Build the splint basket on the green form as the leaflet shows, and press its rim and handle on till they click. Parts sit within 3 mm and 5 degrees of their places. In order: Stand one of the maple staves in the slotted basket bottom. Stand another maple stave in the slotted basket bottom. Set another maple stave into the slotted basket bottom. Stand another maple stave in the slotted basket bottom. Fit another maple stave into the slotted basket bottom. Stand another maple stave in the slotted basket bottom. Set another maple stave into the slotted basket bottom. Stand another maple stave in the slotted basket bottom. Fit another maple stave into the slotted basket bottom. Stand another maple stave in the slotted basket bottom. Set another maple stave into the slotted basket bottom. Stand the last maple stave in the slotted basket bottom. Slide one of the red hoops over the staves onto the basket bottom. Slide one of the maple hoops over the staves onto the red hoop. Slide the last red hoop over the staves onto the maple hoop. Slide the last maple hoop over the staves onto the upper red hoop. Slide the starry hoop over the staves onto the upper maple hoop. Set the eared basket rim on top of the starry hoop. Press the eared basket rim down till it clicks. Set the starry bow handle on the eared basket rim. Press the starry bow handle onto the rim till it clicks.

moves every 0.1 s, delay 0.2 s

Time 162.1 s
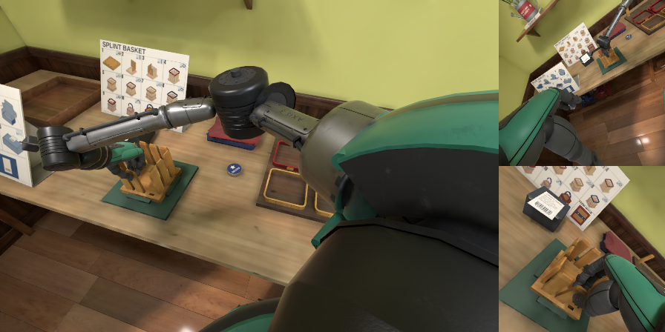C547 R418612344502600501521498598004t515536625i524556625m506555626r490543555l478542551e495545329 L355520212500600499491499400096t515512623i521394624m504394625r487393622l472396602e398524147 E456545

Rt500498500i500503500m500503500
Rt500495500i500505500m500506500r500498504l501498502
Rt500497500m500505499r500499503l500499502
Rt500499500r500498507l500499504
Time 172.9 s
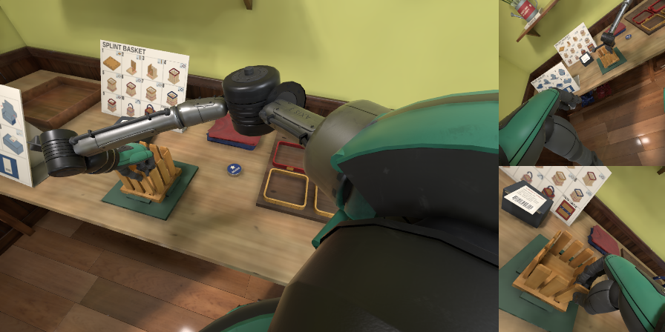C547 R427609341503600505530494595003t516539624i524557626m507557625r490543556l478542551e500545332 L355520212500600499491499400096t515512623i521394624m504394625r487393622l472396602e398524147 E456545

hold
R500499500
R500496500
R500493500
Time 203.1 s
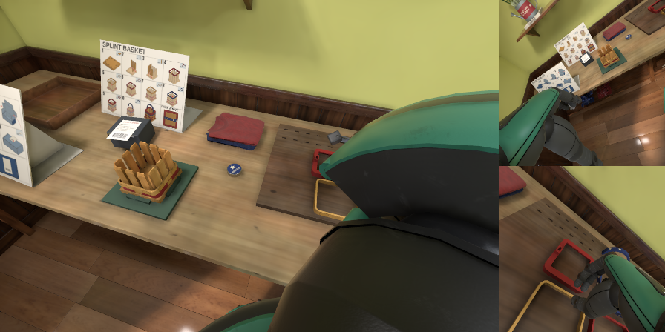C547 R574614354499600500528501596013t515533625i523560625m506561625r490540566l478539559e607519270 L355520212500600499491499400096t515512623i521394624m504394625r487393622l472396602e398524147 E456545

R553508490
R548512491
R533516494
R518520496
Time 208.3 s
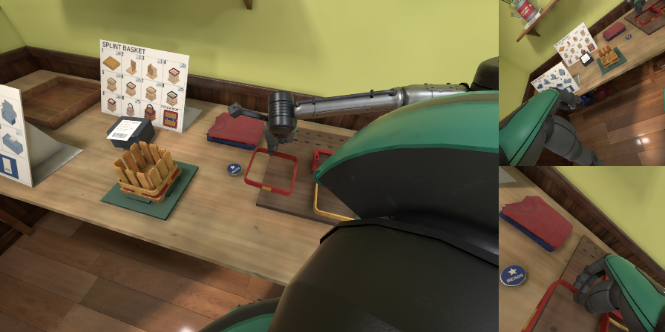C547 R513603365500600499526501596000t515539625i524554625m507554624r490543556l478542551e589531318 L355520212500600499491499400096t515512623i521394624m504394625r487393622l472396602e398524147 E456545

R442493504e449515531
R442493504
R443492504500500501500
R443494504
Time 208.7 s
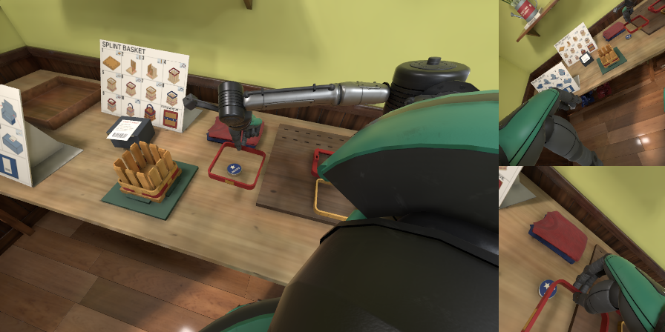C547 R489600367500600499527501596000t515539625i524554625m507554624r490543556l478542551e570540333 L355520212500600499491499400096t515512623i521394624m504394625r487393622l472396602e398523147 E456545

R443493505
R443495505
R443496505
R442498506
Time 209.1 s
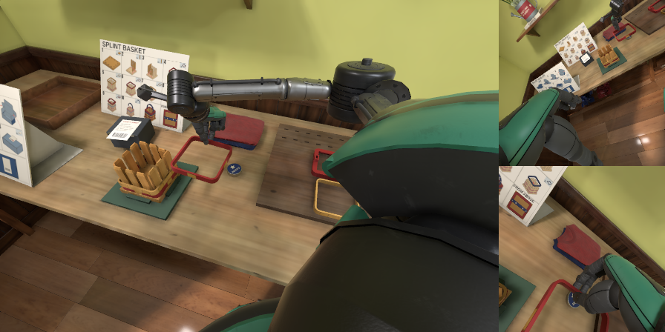C547 R465598368500600498527501596000t515539625i524554625m507554624r490543556l478542551e547544340 L355520212500600499491499400096t515512623i521394624m504394625r487393622l472396602e398523147 E456545

R443499507e442500494
R444501508e443499489
R444501508e442497484
R452504507
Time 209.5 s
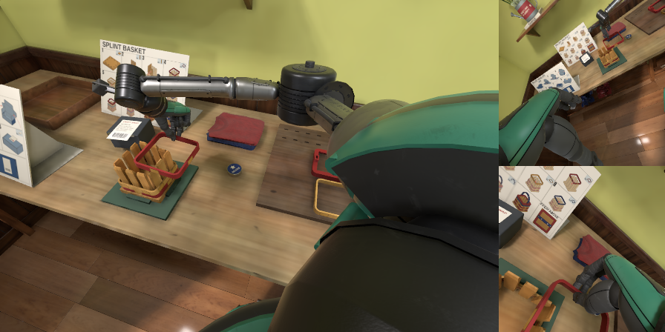C547 R441597371500600498527502596000t515539625i524554625m507554624r490543556l478542551e523546340 L355520212500600499491499400096t515512623i521394624m504394625r487393622l472396602e398524147 E456545

R465506505
R481506504t502515494m499494497
R493504503
R500501502
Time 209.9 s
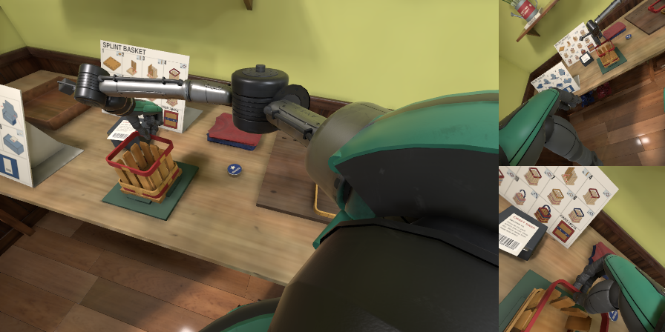C547 R423600373500600498527502596000t515539625i524554625m507554624r490543556l478542551e502545333 L355521212500600499491499400096t515512623i521394624m504394625r487393622l472396602e398524147 E456545

hold
hold
hold
hold
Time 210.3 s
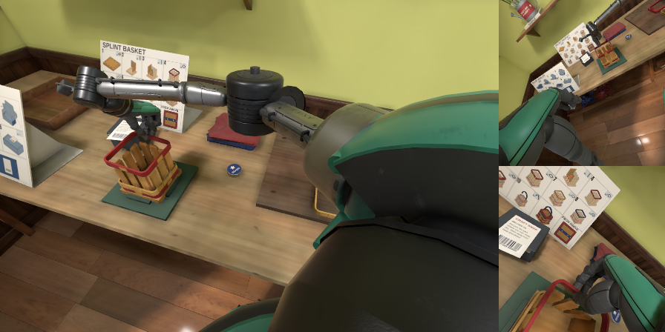C547 R422600374499600499527501596000t515539624i524554625m506554624r490543556l478542551e500546332 L355520212500600499491499400096t515512623i521394624m504394625r487393622l472396602e398524147 E456545

R500502500499499499500
R499504501497498498500
R499506501497497498500
R499505501498498499500
R500506500498499500500
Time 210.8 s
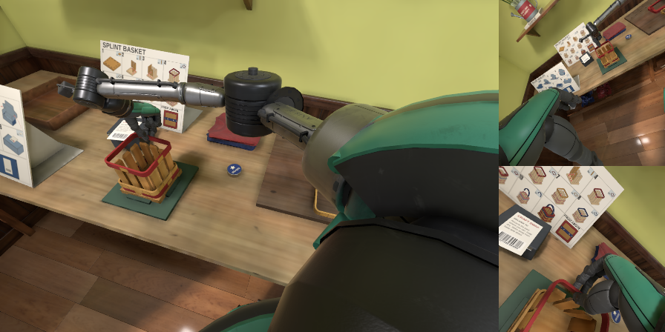C547 R422601374501600496525503597000t515539624i524554625m506554624r490543556l478542551e499546331 L355520212500600499491499400096t515512623i521394624m504394625r487393622l472396602e398524147 E456545

R500505500
R500506500
R500506500
R500506500
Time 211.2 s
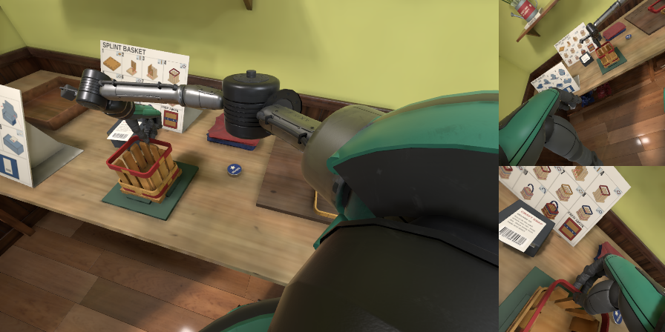C547 R422604374502600494524505597000t515539624i524554625m506554624r490543556l478542551e498547330 L355520212500600499491499400096t515512623i521394624m504394625r487393622l472396602e398524147 E456545

R500505500
R500505500
R500505500
R501505499
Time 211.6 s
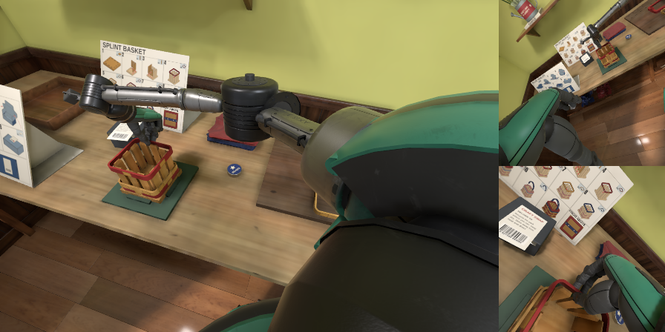C547 R422606374502600494524505597000t515539624i524554625m506554624r490543556l478542551e498548330 L355520212500600499491499400096t515512623i521394624m504394625r487393622l472396602e398524147 E456545

hold
hold
hold
hold
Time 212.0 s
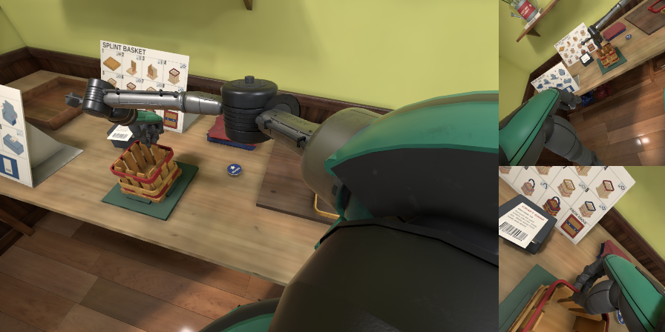C547 R422608374502600494524505597000t515539624i524554625m506554624r490543556l478542551e498549330 L355520212500600499491499400096t515512623i521394624m504394625r487393622l472396602e398524147 E456545

R500506500
R500513500500500499500
R500517500
R500516500
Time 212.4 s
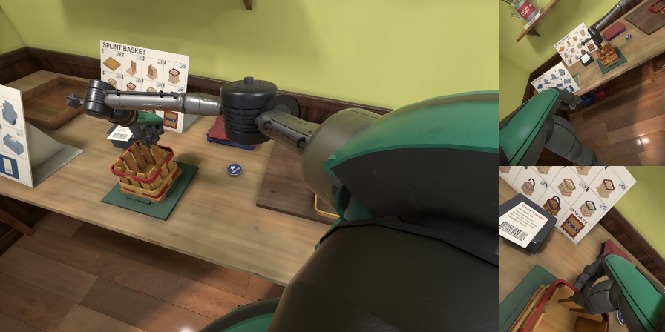C547 R422610374502600494524505597000t515539624i524554625m506554624r490543556l478542551e498549330 L355520212500600499491499400096t515512623i521394624m504394625r487393622l472396602e398524147 E456545

R500515500
R500514500t501512496i499496498m500496498
R500509500t500504499i500499500m500499500
R501503500t500499500i500501500m500501500
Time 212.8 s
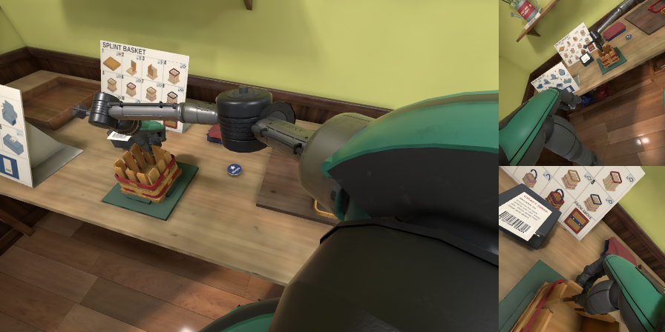C547 R422617374503600494524505597000t515539624i524554625m506554624r490543556l478542551e496552328 L355520212500600499491499400096t515512623i521394624m504394625r487393622l472396602e398524147 E456545

Rt500499500i500501500m500501500
Rt500498500i500502500m500502500
Rt500498500i500502500m500503500
Rt500495500i500504500m500505500r500499501l500499501
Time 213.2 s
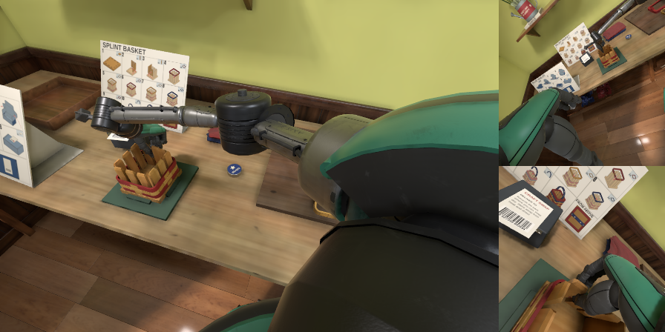C547 R422618374502600494524505597004t515537625i524556625m506555624r490543556l478542551e496553327 L355520212500600499491499400096t515512623i521394624m504394625r487393622l472396602e398524147 E456545

Rt500496500r500499504l500498504
Ri500503500m500503501l500499504
Rr500499507
R500498500t500498500i500503501m500503501l501498503
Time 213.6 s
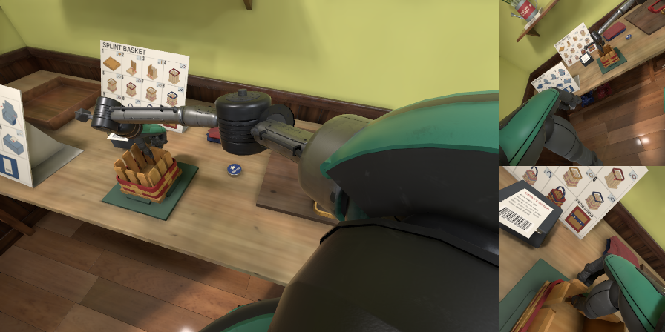C547 R422618374502600494524505597013t515532625i524560625m506560624r490541559l478540554e496553327 L355520212500600499491499400096t515512623i521394624m504394625r487393622l472396602e398524147 E456545

R500492498t500497499i500504500m500504500r500499505l501499503
R499482497i500503500m500503500r500500502l501499503
R500467498t500499500e505484509
R502455498500499500500t500503500i500497500m500497500e509479512
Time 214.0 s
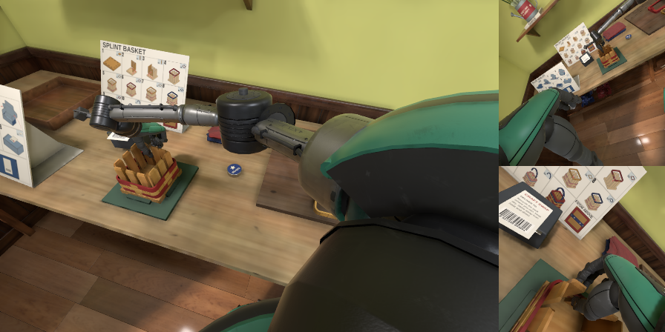C547 R422616373502600494524505597018t515530624i524563625m506564625r490540565l478539558e496553327 L355520212500600499491499400096t515512623i521394624m504394625r487393622l472396602e398524147 E456545

R511455497500496500500i500499500m500499500e522480517
R523462495500492500500t500508498i499496499m500497499r500500498l500501499e536487520
R538482492500487500500t500501500i500499500m500499500r500500501l500500501e554494523
R549500489500484501500t500504499i500497499m500497499r500500499l501500500
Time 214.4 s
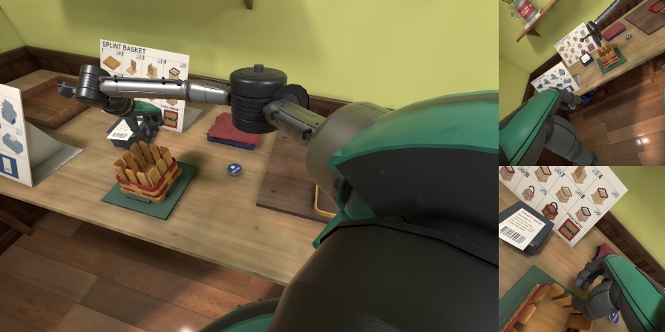C547 R425599372502600495520504598015t515532624i524562625m506562625r490540566l479539559e501545332 L355520212500600499491499400096t515512623i521394624m504394625r487393622l472396602e398523147 E456545

R556511487499482500500t500498501i500500501m500499501r500500501l500500501
R556510487499482500500t500501500i500499500m500499500
R555510487499481500500t500497501i500501501m500501501
R555511486499481501500
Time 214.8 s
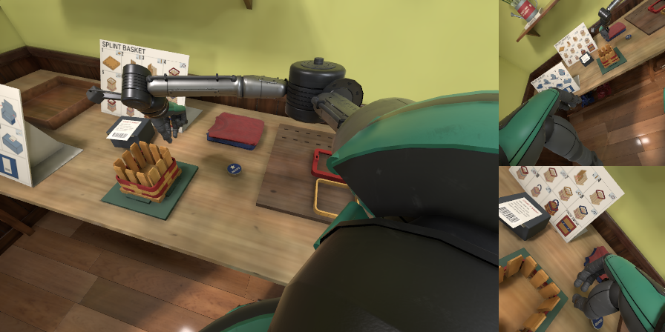C547 R444598368502600496497504600011t515535624i524560625m506560625r490540566l479539559e527544340 L355520212500600499491499400096t515512623i521394624m504394625r487393622l472396602e398524147 E456545

R555511486499481501500
R555510487500482500500
R555510487500482500500
R555510487500482500500
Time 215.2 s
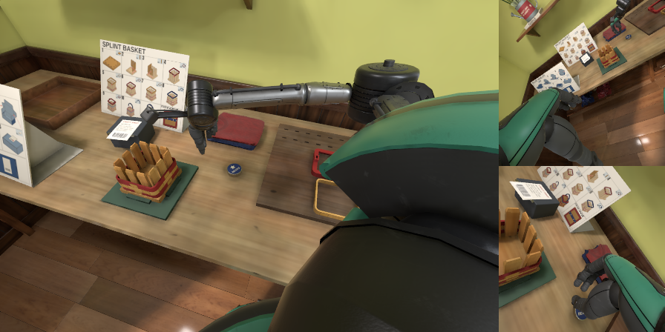C547 R467602362502600497471503596013t515533624i524561626m506561625r490540566l478539560e556543338 L355520212500600499491499400096t515512623i521394624m504394625r487393622l472396602e398524147 E456545

R554510487499482500500
R554509487499482501500
R555509487500482501500
R555509488500482501500e538474452
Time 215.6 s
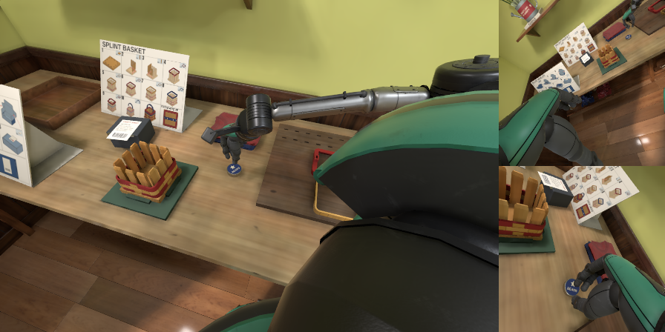C547 R490606357502600498447503585013t515533624i524561626m506561625r490540566l478539560e581536325 L355520212500600499491499400096t515512623i521394624m504394625r487393622l472396602e398524147 E456545

R555510488499482500500e531474453
R553510488499482501500
R545508490500484501500
R536506492500487500500
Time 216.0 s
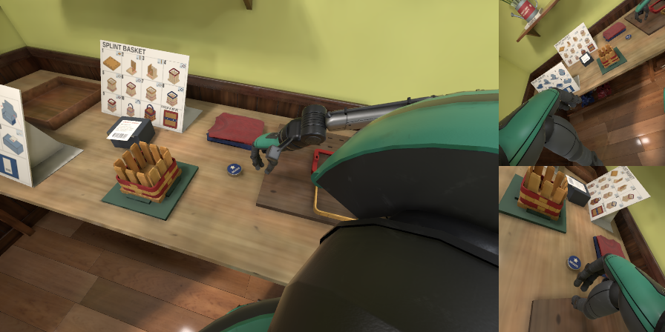C547 R513610352502600499427502568013t515533624i524561626m506561625r490540566l478539560e598525306 L355520212500600499491499400096t515512623i521394624m504394625r487393622l472396602e398524147 E456545

R531505493500489500500e499477488
R531505494500490500500e504489483
R532505494501490500500
R532505493500489500500
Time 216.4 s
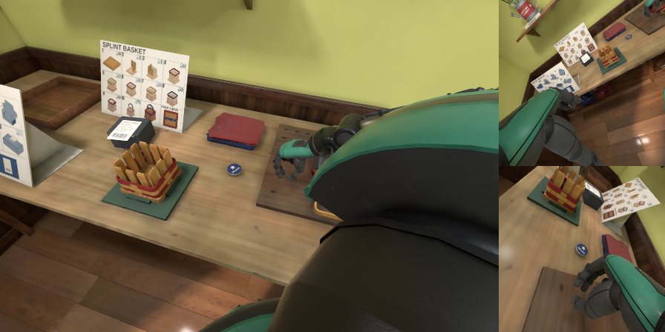C547 R528613348501600499416501554013t515533624i524561626m506561625r490540566l478539560e600513296 L355520212500600499491499400096t515512623i521394624m504394625r487393622l472396602e398524147 E456545

R532506491500488501500
R537510490500486501500
R539515490500486500500
R529519492500489500500
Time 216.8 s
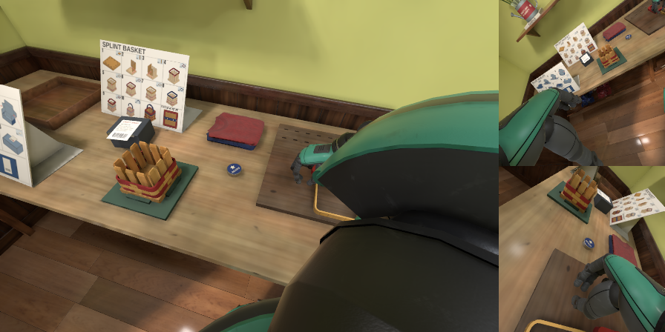C547 R542615345500600500408500540013t515533624i524561626m506561625r490540566l478539560e605518284 L355520212500600499491499400096t515512623i521394624m504394625r487393622l472396602e397524147 E456545

R516520495500494500500
R506513499
hold
hold
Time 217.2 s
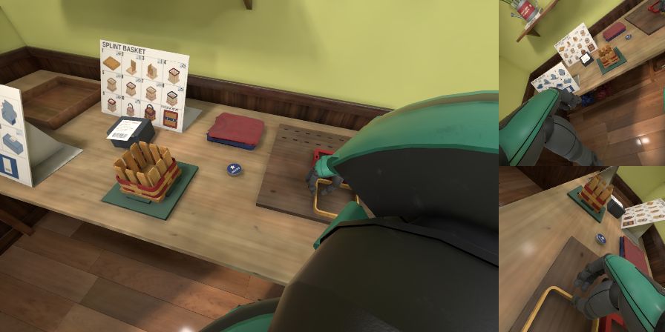C547 R552623343499600500404499528013t515533624i524561626m506561625r490540566l478539560e607527277 L355520212500600499491499400096t515512623i521394624m504394625r487393622l472396602e397524147 E456545

R500499500500499500500
hold
R500500500
R500502500
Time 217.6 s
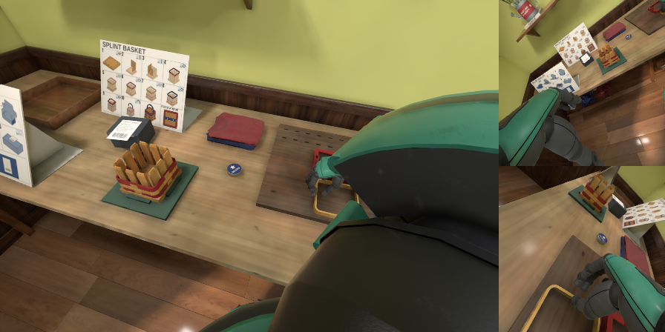C547 R553623343499600501404499527013t515533624i524561626m506561625r490540566l478539560e608527278 L355520212500600499491499400096t515512623i521394624m504394625r487393622l472396602e398524147 E456545

R500509500
R500516500
R499520500
R500519500499499499500
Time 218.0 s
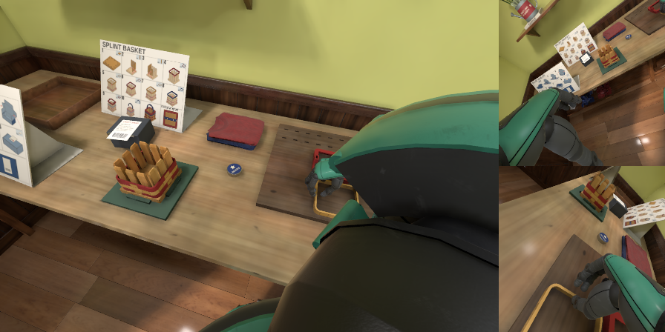C547 R553626343499600500404499527013t515533624i524561626m506561625r490540566l478539560e608528278 L355520212500600499491499400096t515512623i521394624m504394625r487393622l472396602e398524147 E456545

R500512500
hold
hold
Rt500504500i500495500m500496500
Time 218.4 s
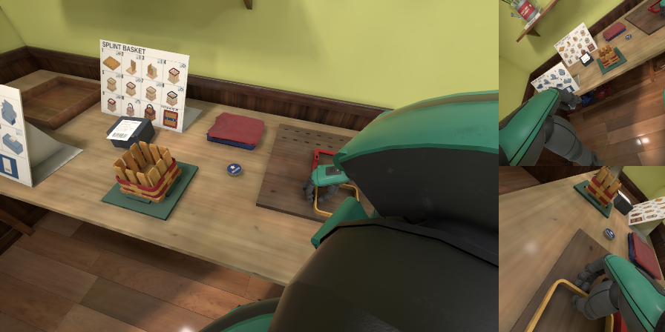C547 R553632343500600499403500526013t515533624i524561626m506561625r490540566l478539560e607531282 L355520212500600499491499400096t515512623i521394624m504394625r487393622l472396602e398524147 E456545

Rt500505500i500494500m500495500
Rt500505500i500493500m500494500
Rt500505500i500493500m500494500
Rt500505500m500494500
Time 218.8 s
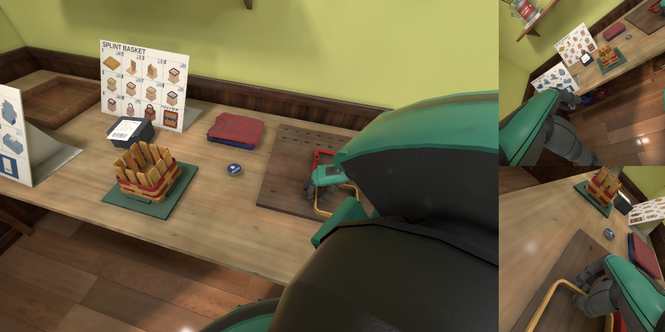C547 R553632343500600500403500526005t515536624i524556626m506557626r490540566l478539560e607531282 L355520212500600499491499400096t515512623i521394624m504394625r487393622l472396602e398524147 E456545

Rt500505498i499497498m500498498
Rt501511496i498495497m500497497r500500497l501500498
Rt502516493i498493496m499495496
Rt502514495r500500497l501501497
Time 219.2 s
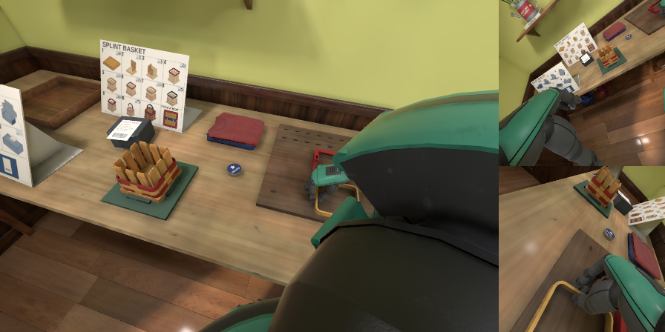C547 R553632343500600500403500526002t515537625i524553626m506554626r490540566l478539559e607531282 L355520212500600499491499400096t515512623i521394624m504394625r487393622l472396602e398524147 E456545

Rt501514495i498491497m499493497r500500497
Rl501501498
Rr500500497l500500498
hold
R500497500i498492497r500501497l500500498
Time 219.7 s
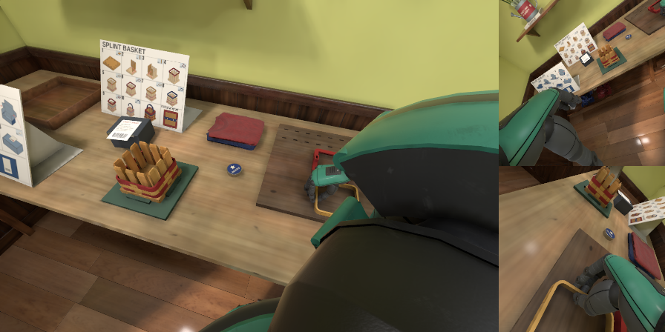C547 R553632343500600500403500526000t515538624i524553626m506554625r490540562l479540556e607531282 L355520212500600499491499400096t515512623i521394624m504394625r487393622l472396602e398524147 E456545

R500489500
R499478500t502515495m500494497r500501497l500501498
R495464500
R487456501
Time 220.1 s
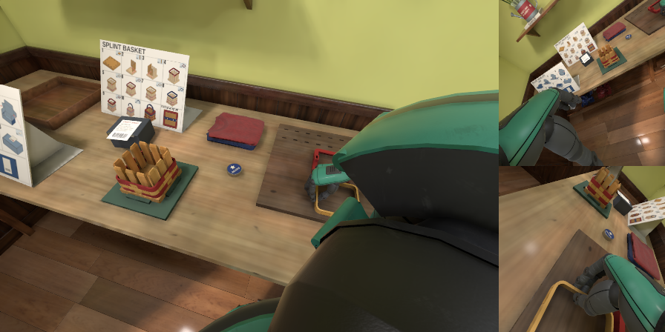C547 R552630343500600500403500526000t515538624i524553626m506554625r490541558l479540553e607530281 L355520212500600499491499400096t515512623i521394624m504394625r487393622l472396602e398524147 E456545

R471463503r500501499l500501499
R455476505500500500500
R446486507
R443490507501501500500
